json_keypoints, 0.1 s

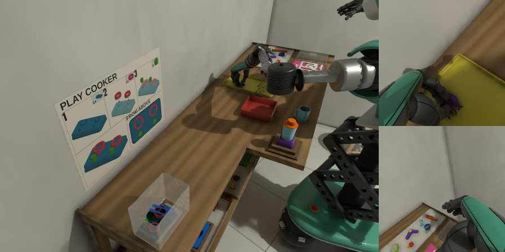R 430 -342 306, 60 48 -64, 69 -72 10, 96, tips 15 -12 123, 21 106 124, 4 106 125, -13 107 122, -28 104 102. L 622 207 20, -1 0 -100, -99 -10 1, 9, tips 16 -36 124, 24 -59 125, 6 -59 125, -10 -41 61, -21 -40 55. Base. Camera -140 1201 650, 61 -52 -60, -65 -76 0
{"right": {"points": [358.3, -400.4, 383.0, 389.9, -300.7, 300.3, 469.6, -384.2, 311.5], "thumb": [15.0, -12.0, 123.1], "index": [21.1, 105.7, 124.2], "middle": [4.0, 106.3, 125.3], "ring": [-12.5, 106.7, 121.6], "little": [-28.1, 104.4, 102.2]}, "left": {"points": [622.8, 206.3, 139.8, 607.6, 205.3, 19.9, 636.0, 208.2, 19.7], "thumb": [15.9, -35.6, 123.8], "index": [23.8, -58.9, 125.3], "middle": [6.3, -59.4, 125.1], "ring": [-10.3, -41.0, 61.1], "little": [-21.3, -40.3, 55.1]}, "base": [0.0, 0.0, 0.000]}

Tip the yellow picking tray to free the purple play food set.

{"right": {"points": [358.2, -400.2, 383.0, 389.8, -300.5, 300.4, 469.6, -384.0, 311.6], "thumb": [14.9, -12.0, 123.1]}, "left": {"points": [621.5, 205.2, 139.4, 606.3, 206.2, 19.6, 633.8, 204.7, 19.2], "thumb": [15.8, -36.3, 123.6], "index": [23.8, -59.1, 125.2], "middle": [6.3, -59.2, 124.7], "ring": [-10.3, -41.0, 62.1], "little": [-21.4, -39.3, 56.7]}}
